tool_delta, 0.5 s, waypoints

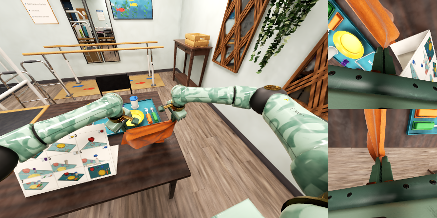R 55 459 454, -9 97 24, -53 -24 81, 2. L -206 448 371, -5 97 25, -50 19 -84, 2. Base. Head -18 40. Camera 677, 0 64 77, 100 0 0

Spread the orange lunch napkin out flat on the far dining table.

R521406554512503460498 L566574555490507500498 B500500500
